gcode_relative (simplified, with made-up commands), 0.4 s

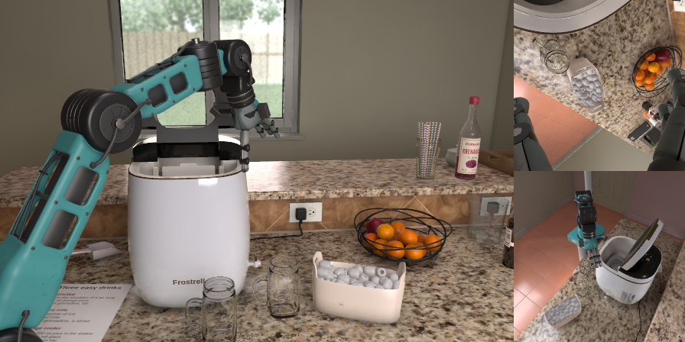R 422 -424 392, 29 -30 -91, 80 -45 41, 106, tips 0 -75 115, 19 67 121, 0 74 116, -19 66 121. Camera -582 -349 600, 97 -7 -25, -7 -100 0

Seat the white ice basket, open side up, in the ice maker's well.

G91 G1 X-4.8 Y-44.4 Z-21.6 A5.0 B-2.0 C-15.2 S100.2
M100 (thumb) 0.0 11.5 2.5
M100 (index) 0.0 -12.6 0.0
M100 (middle) 0.0 -13.0 3.2
M100 (ring) 0.0 -12.6 -0.2
